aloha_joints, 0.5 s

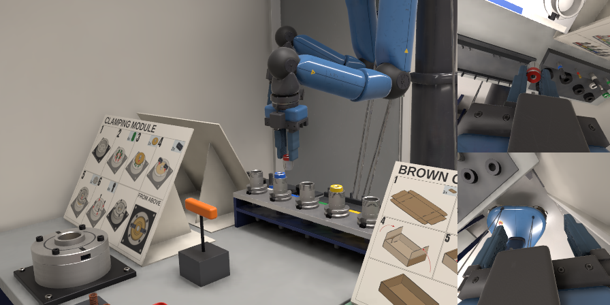R joints -8 -16 136 0 -109 -3, 347 -175 234, 18 3 -98, 20 -98 1, 94. L joints 21 -3 110 7 -112 28, 383 307 164, -4 -14 -99, 74 -67 6, 24. Torso joints 784. Base. Camera 557 1497 427, -2 -98 -21, -100 3 -5
[0.373, -0.044, 1.924, 0.123, -1.962, 0.494, 0.25, -0.146, -0.283, 2.367, 0.005, -1.900, -0.059, 1.00, 0.784, 0.000, 0.000, 0.000]

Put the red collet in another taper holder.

[0.750, -0.009, 1.954, 0.055, -1.971, 0.433, 0.00, -0.146, -0.282, 2.366, 0.004, -1.900, -0.059, 1.00, 0.785, 0.000, 0.000, 0.000]
